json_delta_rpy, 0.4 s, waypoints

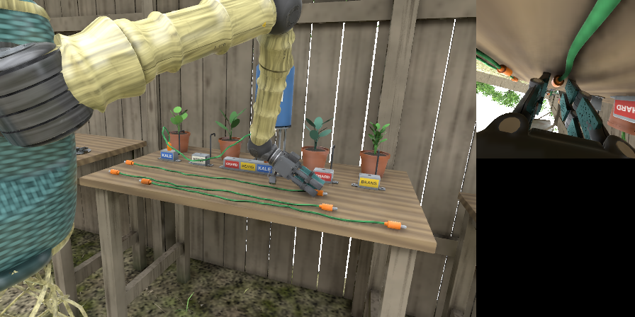R 823 -343 31, 23 -84 -50, 96 26 0, 30. Camera -117 -751 377, 76 60 -25, 62 -78 3

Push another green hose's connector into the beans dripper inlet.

{"arm": {"position": {"x": -0.2, "y": 0.2, "z": -1.2}, "rotation": {"roll": 0.2, "pitch": 0.0, "yaw": 0.0}, "grip": 0.00}}
